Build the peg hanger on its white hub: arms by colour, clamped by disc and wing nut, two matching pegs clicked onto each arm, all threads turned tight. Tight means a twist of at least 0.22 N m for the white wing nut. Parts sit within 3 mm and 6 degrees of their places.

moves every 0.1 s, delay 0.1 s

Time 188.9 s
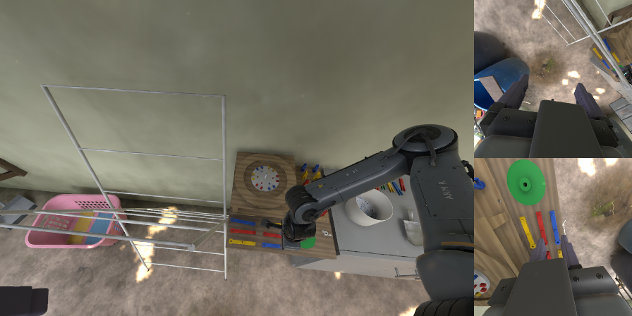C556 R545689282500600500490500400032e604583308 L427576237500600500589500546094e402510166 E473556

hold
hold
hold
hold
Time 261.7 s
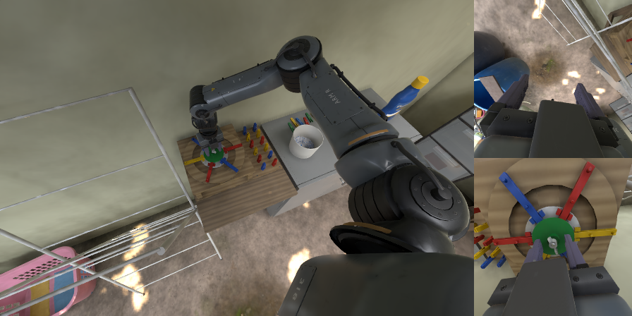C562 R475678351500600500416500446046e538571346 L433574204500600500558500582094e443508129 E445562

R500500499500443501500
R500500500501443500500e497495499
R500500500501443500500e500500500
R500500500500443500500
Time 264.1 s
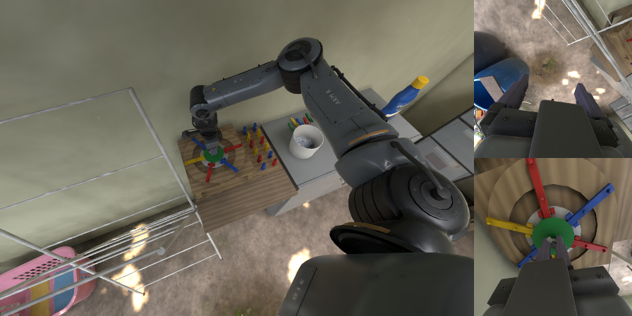C562 R475677351500600500520500402015e539571347 L433574203500600500558500582094e443508129 E445562

R500500500500559500500
R500500500500559500500
R500500500500559500500e504507500
R500500500500559501500
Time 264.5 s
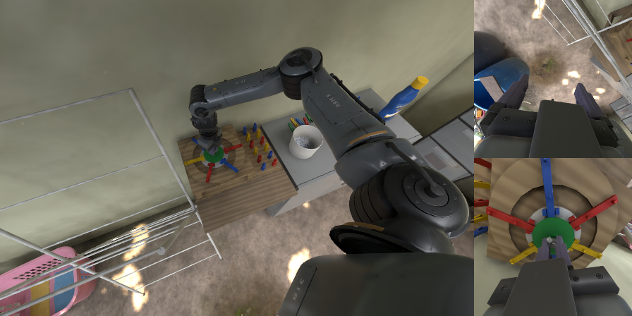C562 R475678351500600500437501423015e541576347 L433574203500600500558500582094e443508129 E445562

R500500500500559501500
R500500500500559500500
R500500500500559500500
R500500500500559500500e503507499
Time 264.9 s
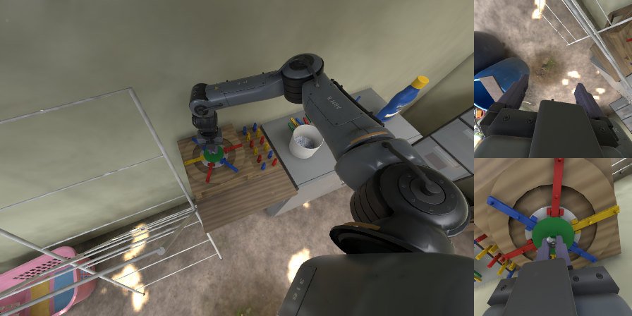C562 R475677351500600500400500501015e542580347 L433574203500600500558500582094e443508129 E445562

R500500500499559500500
R500500500499558500500
R500500500500559500500e502507499
R500500500500559500500e500500500
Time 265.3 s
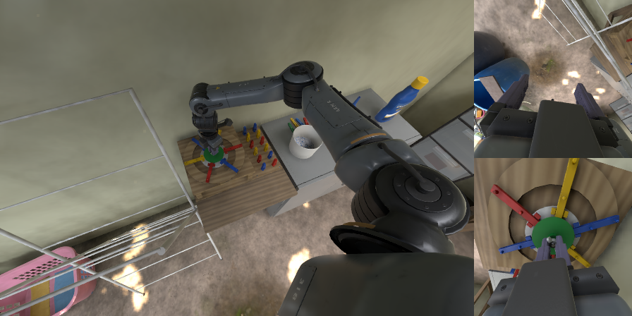C562 R475678351500600500438500578015e543584346 L433574203500600500558500582094e443508129 E445562

R500500500500559500500
R500500500500559500500e500501500
R500500500500559500500e499496501
R500500500500558500500
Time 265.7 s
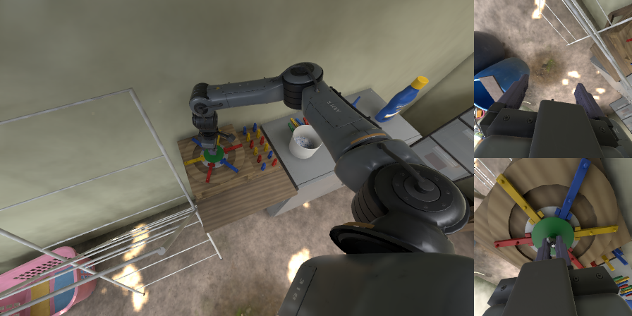C562 R475678351500600500522500597015e543585346 L433574203500600500558500582094e443508129 E445562

R500500500500558500500
R500500500500559500500
R500500500500555500500
R500500500500534500500e501503499
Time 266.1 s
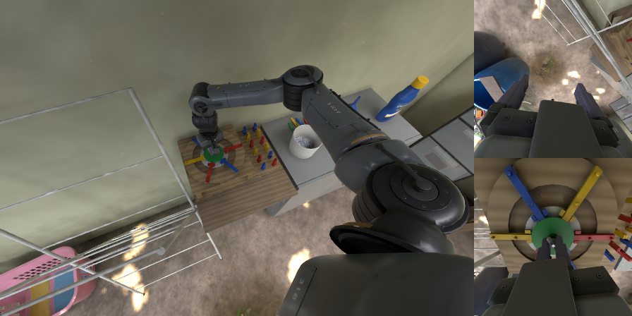C562 R475678351500600500589500545015e544587346 L433574203500600500558500582094e443508129 E445562

R500500500500512500500
hold
hold
R500500500500499500531
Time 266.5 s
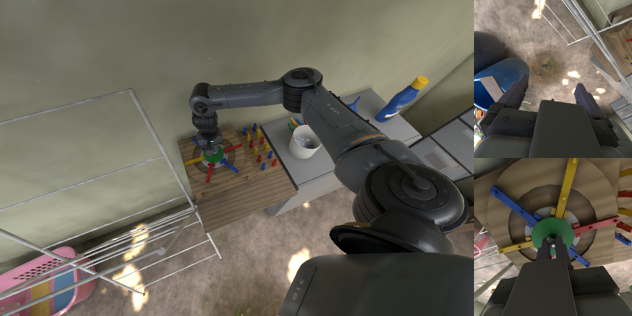C562 R475678351500600500597500526015e544588346 L433574203500600500558500582094e443508129 E445562

R500500500500496500500
R500500500500490500500
R500500500500481500500
R500500500500465500500e499491502
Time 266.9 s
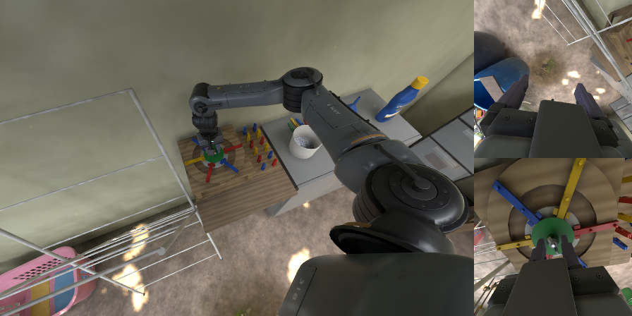C562 R475678351500600500593500537040e544588346 L433574203500600500558500582094e443508129 E445562

R500500500500451500500e496483503
R500500500500445500500
R499499500500443500500
R500500500500443500500e496489501
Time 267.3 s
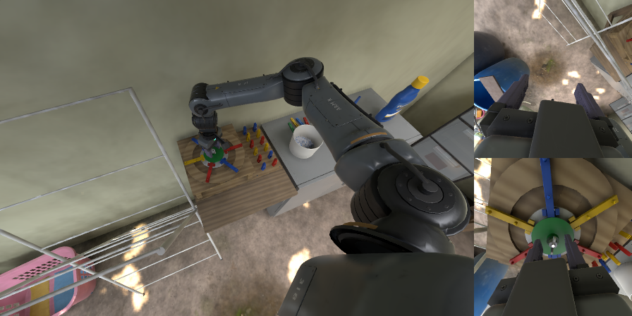C562 R475677351500600500544500590046e543582347 L433574203500600500558500582094e443508129 E445562

R500500500500443500500
R500500500500443500500
R500500500500444500500
R500500500500443500500
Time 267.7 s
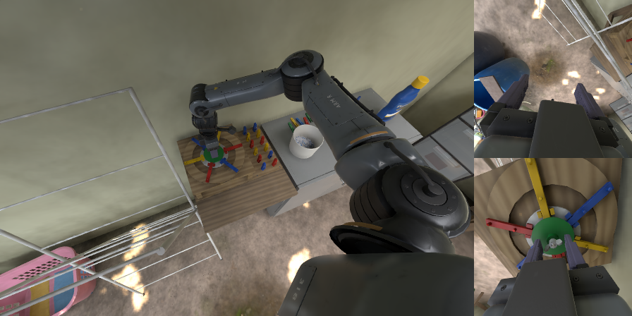C562 R475677351500600500461500592046e542578347 L433574203500600500558500582094e443508129 E445562

R500500500500443500500e495490500
R500500500500443500500
R500499500500443500500
R500500500500444500500
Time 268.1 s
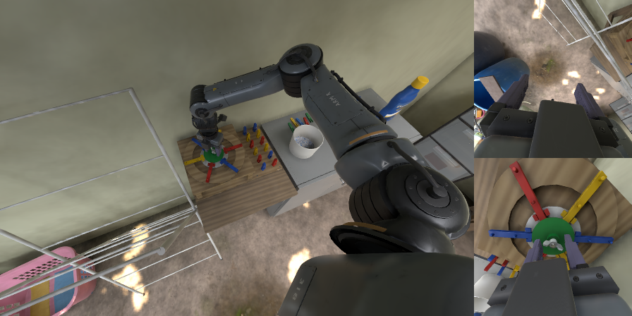C562 R475678351500600500404500529046e540575347 L433574203500600500558500582094e443508129 E445562

R500500500500444500500
R499500500500443500500
R500500500500443500500
R500500500500443501500
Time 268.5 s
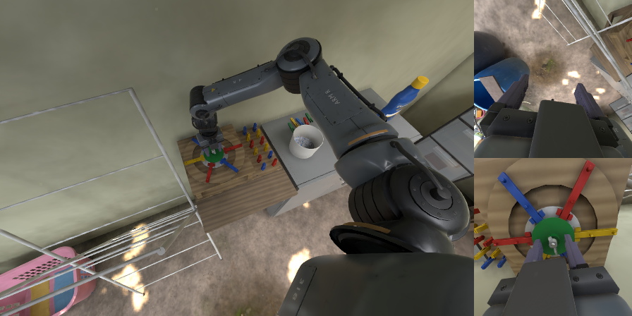C562 R475678351500600500415500447046e538571346 L433574203500600500558500582094e443508129 E445562

R501500500500443500500e495488499
R500500500500443500500
R499500500500443500500e499498501
R501500500500443500500
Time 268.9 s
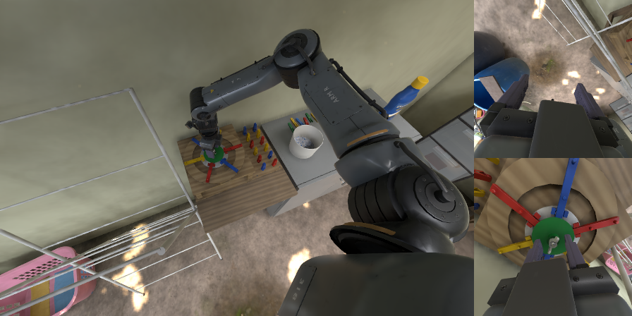C562 R475678351500600500486500401046e536567346 L433574203500600500558500582094e443508129 E445562

R501500500500444500500e502502501
R499499500500443500500
R500500500500443500500e501501501
R500500500500443500500
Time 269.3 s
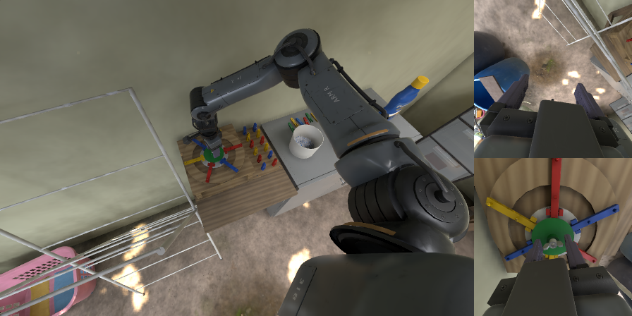C562 R475678351500600500566500425046e536567346 L433574203500600500558500582094e443508129 E445562

R501501500500448500467
R499500500500467500500
R500499500500488500500
R500500500
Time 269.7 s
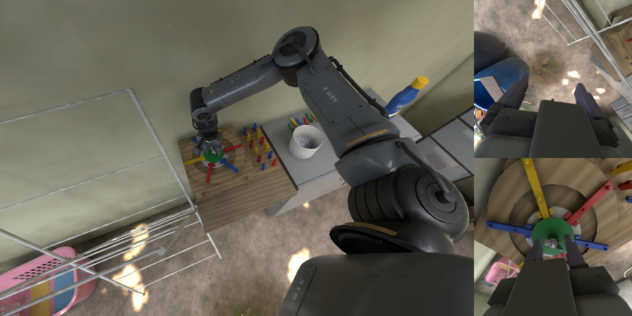C562 R475678351500600500597500476046e535565345 L433574203500600500558500582094e443508129 E445562

hold
hold
hold
hold
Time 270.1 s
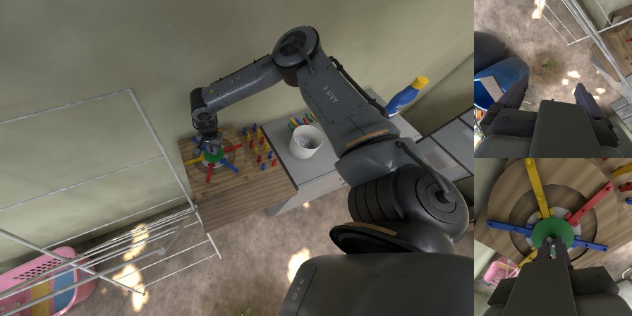C562 R475678351500600500597500477015e535565345 L433574203500600500558500582094e443508129 E445562

R500500500500504500500
R500500500500525500500
R500500500500547500500
R500500500500557500500
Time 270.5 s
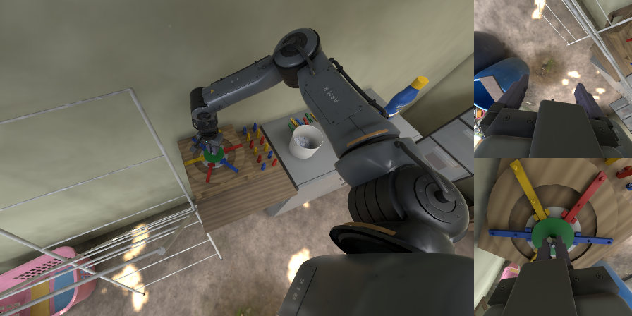C562 R475678351500600500588500453015e536566346 L433574203500600500558500582094e443508129 E445562

R500500500500559500500
R500500500500559500500e504508501
R500500500500559500500
R500500500500559500500
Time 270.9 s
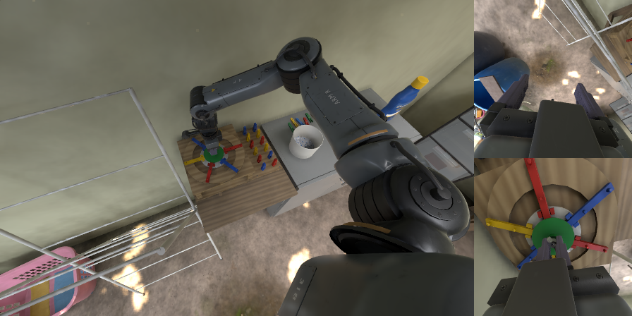C562 R475678351500600500519500402015e538571346 L433574203500600500558500582094e443508129 E445562

R500500500500559500500
R500500500500558500500
R500500500500558500500
R500500500500559500500e504508500
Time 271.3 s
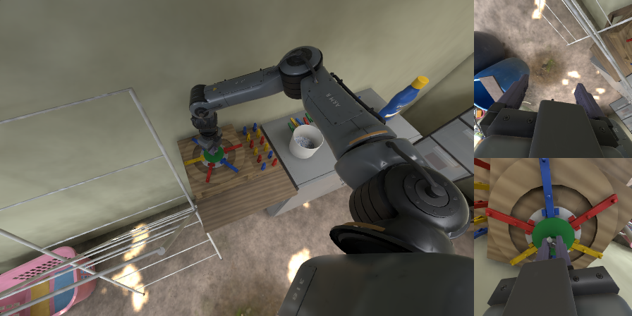C562 R475678351500600500436500423015e540576347 L433574203500600500558500582094e443508129 E445562

R500500500500559500500
R500500500500559500500
R500500500500559500500
R500500500500559500500e503508499
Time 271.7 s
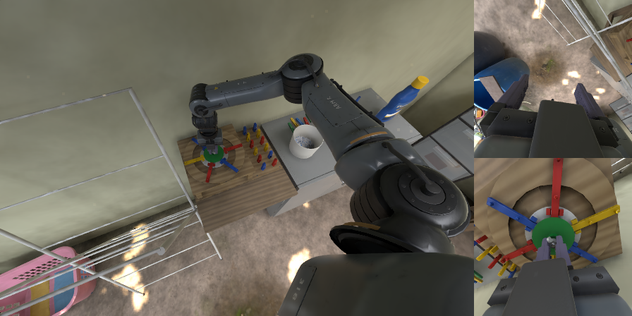C562 R475678351500600500400500502015e542580347 L433574203500600500558500582094e443508129 E445562

R500500500500559500500
R500500500500559500500
R500500500500559500500e502505500
R500500500500559500500e500501500
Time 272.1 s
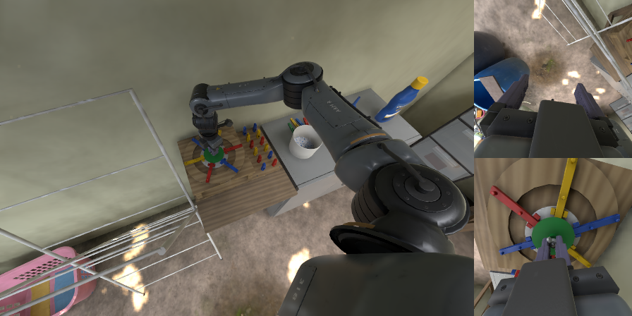C562 R475678351500600500439500579015e543585346 L433575203500600500558500582094e443508129 E445562

R500500500500558500500e500500500
R500500500500558500500
R500500500500559500500e499500500
R500500500500559500500
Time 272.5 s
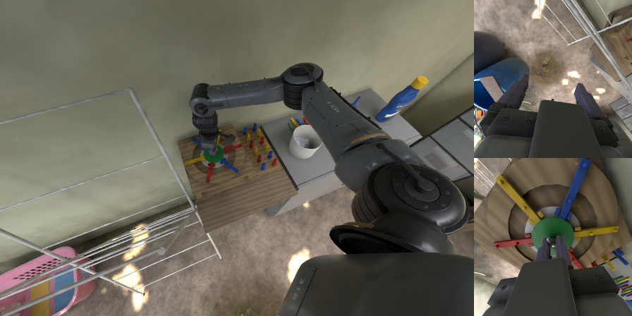C562 R475678351500600500523500597015e544585346 L433574203500600500558500582094e443508129 E445562

R500500500500559500500e501503500
R500500500500559500500
R500500500500555500500
R500500500500534500500
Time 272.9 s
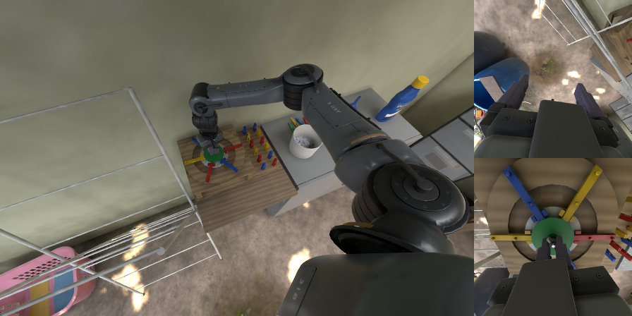C562 R475678351500600500590500544015e544586346 L433574203500600500558500582094e443508129 E445562

R500500500500512500500
hold
hold
R500500500500499500531
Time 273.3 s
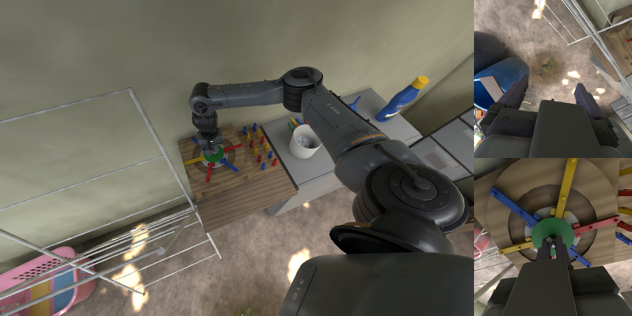C562 R475678351500600500597500525015e544588346 L433574203500600500558500582094e443508129 E445562

R500500500500496500500
R500500500500490500500
R500500500500481500500
R500500500500466500500
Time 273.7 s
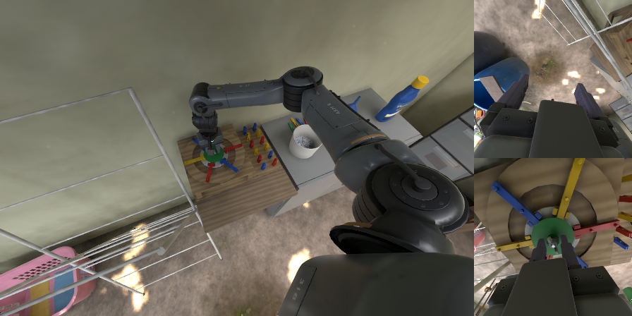C562 R475678351500600500594500535039e544587346 L433574203500600500558500582094e443508129 E445562

R500500500500453500500e498491501
R500500500500447500500
R500500500500445500500
R500501499500445500500
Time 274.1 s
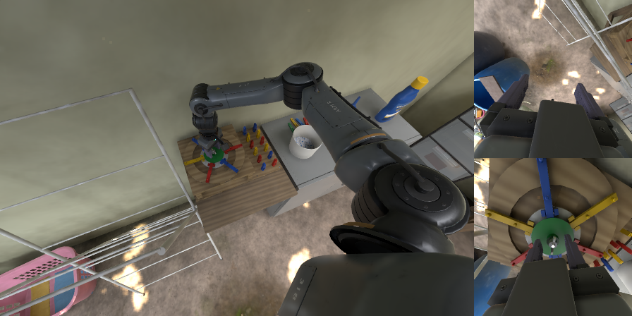C562 R475678351500600500548500588046e543585346 L433574204500600500558500582094e443508129 E445562

R500500500500446500500e498492501
R500499501500446500500
R500499500500446500500
R500500500500445500500e495490501
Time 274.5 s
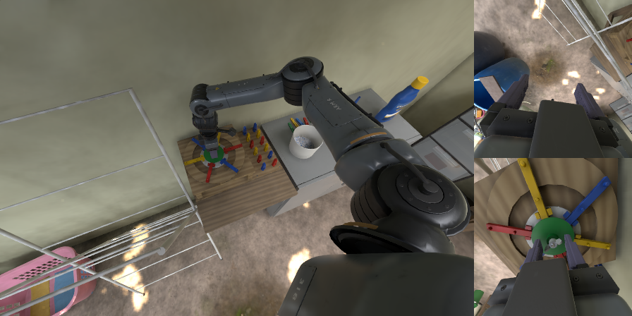C562 R475678351500600500468500595046e543582347 L433574203500600500558500582094e443508129 E445562

R499500500500445500500
R500500500500446500500
R501500500500450500467
R500500500500468500500
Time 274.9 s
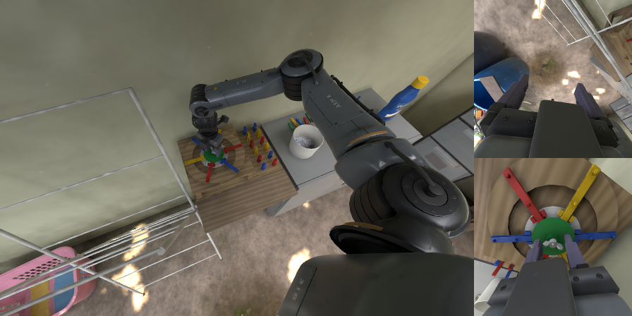C562 R475678351500600500409500541046e541578347 L433574203500600500558500582094e443508129 E445562

hold
R500500500
hold
hold
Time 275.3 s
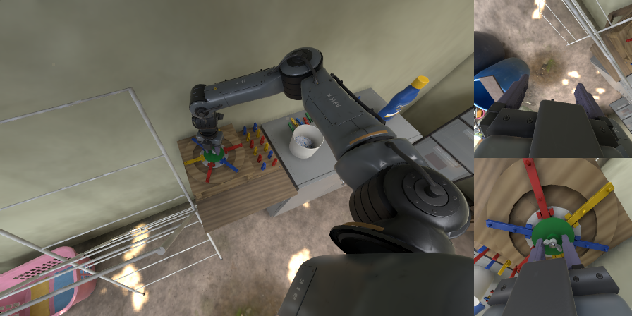C562 R475678351500600500403500524031e541577347 L433574203500600500558500582094e443508129 E445562

hold
hold
R500500500500503500500
R500500500500519500500
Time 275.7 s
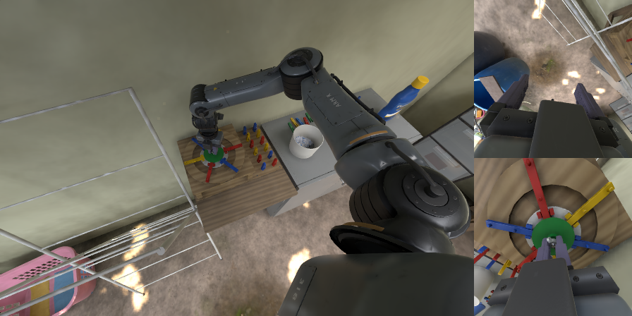C562 R475678351500600500403500524015e541577347 L433574203500600500558500582094e443508129 E445562

R500500500500538500500e501502500
R500500500500546500500
R500500500500547500500
R500500500500548500500
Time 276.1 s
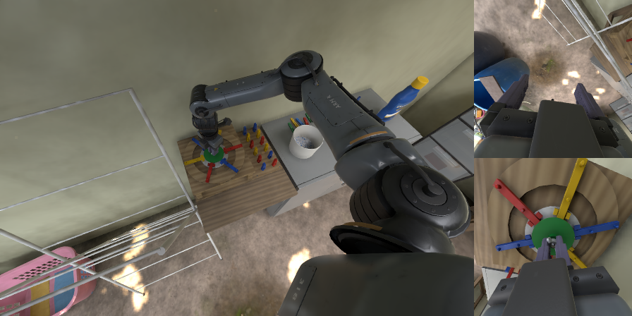C562 R475678351500600500430500571015e541578347 L433574203500600500558500582094e443508129 E445562

R500500500500548500500
R500500500500548500500
R500500500500548500500
R500500500500548500500e502505499
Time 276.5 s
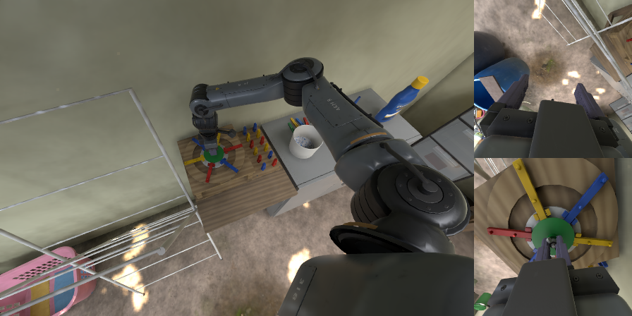C562 R475678351500600500494500600016e543582347 L433574203500600500558500582094e443508129 E445562

R500500500500545500500
R500500500500529500500
R500500500500512500500
hold
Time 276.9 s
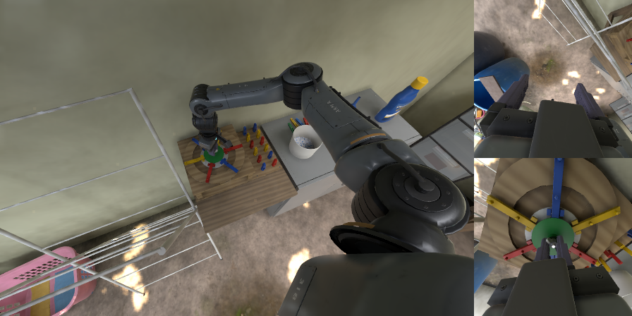C562 R475679351500600500542500591018e543585346 L433575203500600500558500582094e443508129 E445562

hold
R500500500500501500512
R500499500500500500500
R501491500500499500500
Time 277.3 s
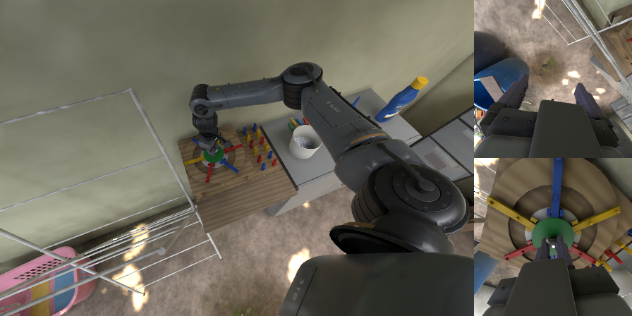C562 R475679351500600500541500591018e543585346 L433575203500600500558500582094e443508129 E445562

R501480500500498501500e506484504
R505464502501495503500e515475507
R513462506502490504500e528480507
R530476509501484506500
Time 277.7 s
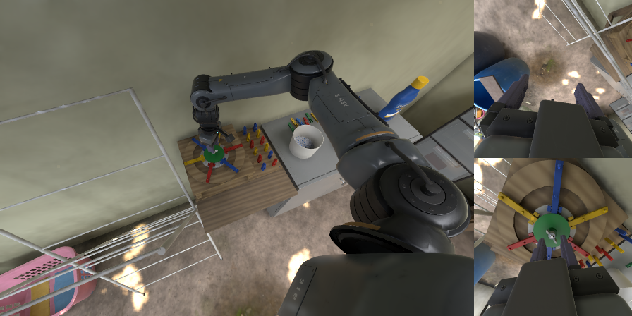C562 R477668351497600502534500594030e547579348 L433574203500600500558500582094e443508129 E445562

R545494513501480508500
R551511515501477510500
R549521514501476511500
R547527512500476511500
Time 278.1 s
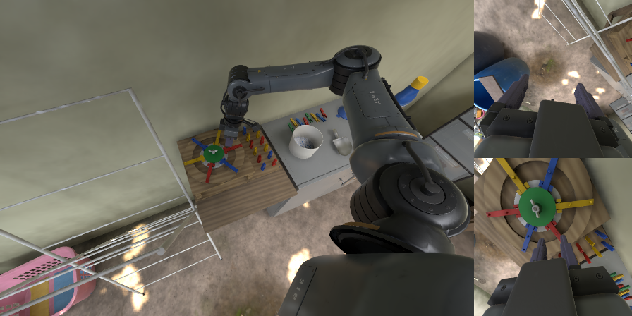C562 R495667357483599500503500600030e572576349 L433574203500600500558500582094e443508129 E445562

R546530512499476510500
R543531512498479509500
R539530511498483507500
R531527508499488505500
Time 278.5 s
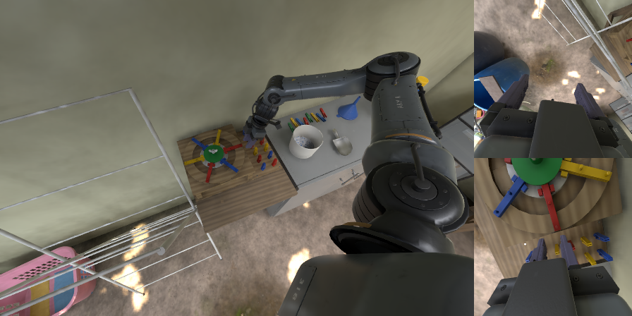C562 R515680362471595490471501596030e593576343 L433574203500600500558500582094e443508129 E445562

R523523506500493503500
R513516504
R506510502
R501505500
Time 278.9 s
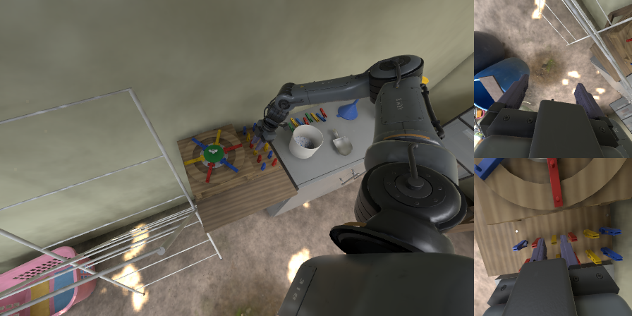C562 R523689364468594487462500592030e596577342 L433574203500600500558500582094e443508129 E445562

hold
R500500500
hold
R500501500
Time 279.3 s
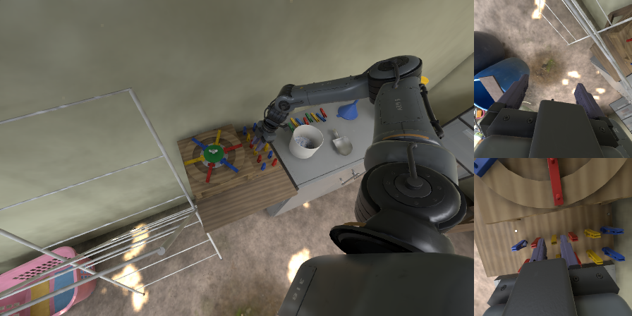C562 R524690364468594487462500593030e596578342 L433574203500600500558500582094e443508129 E445562

R500508500
R500516500
R500520500
R500519500
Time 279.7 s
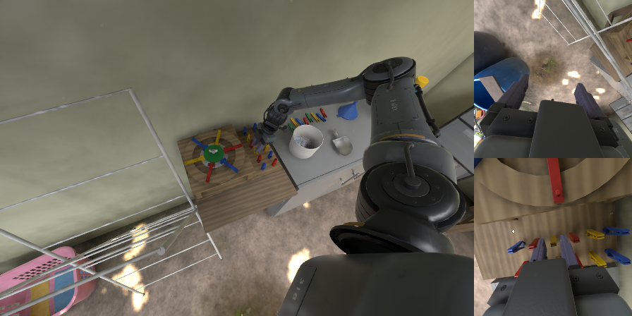C562 R524694364468594487462500593030e595579342 L433574203500600500558500582094e443508129 E445562

R500514500
R501508500500501500470
R500503500
R500500500500500500500
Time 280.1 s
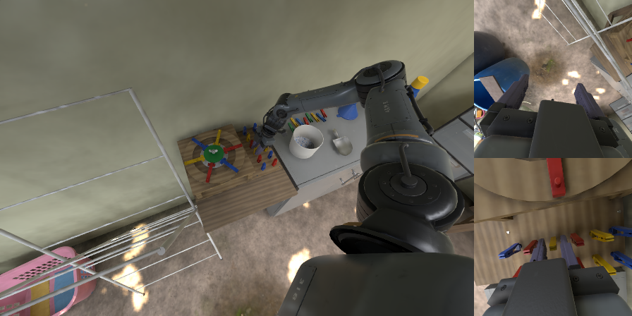C562 R524700364468594487463500593030e592582343 L433574203500600500558500582094e443508129 E445562

hold
hold
R500500500
R500499500
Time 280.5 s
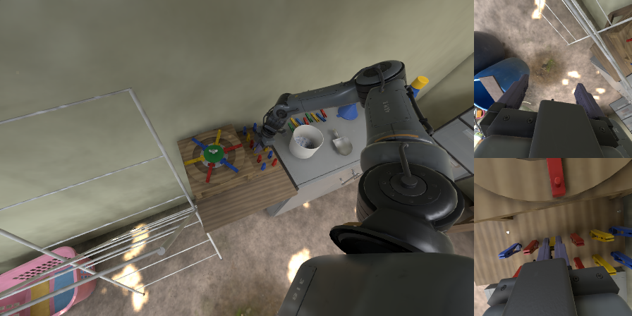C562 R524700364468594487463500593011e592582343 L433574203500600500558500582094e443508129 E445562

R500494500
R500487500
R500477500
R499467498
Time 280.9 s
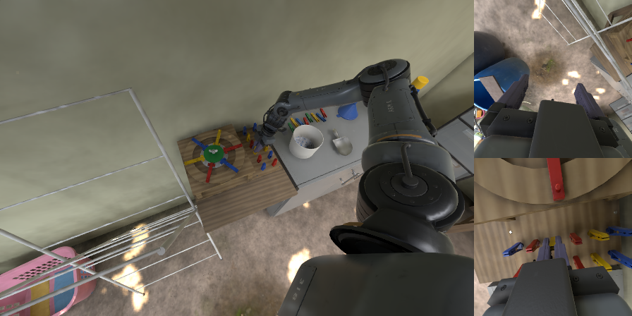C562 R524696364468594487463500593011e593581343 L433574203500600500558500582094e443508129 E445562

R495455493
R490449487
R478452481499500500500
R466459477
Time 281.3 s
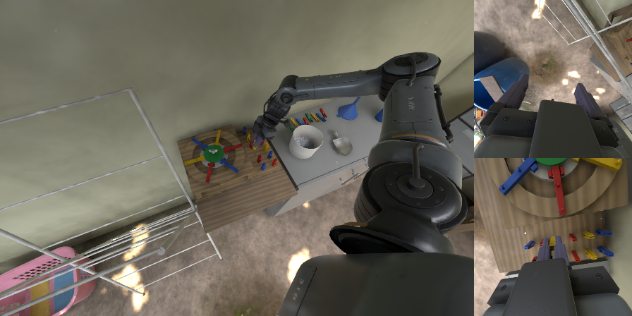C562 R520676360468594488463499593011e601574340 L433574203500600500558500582094e443508129 E445562

R455469475
R450478475500501500500e470501514
R446485477e461501516
R443490479
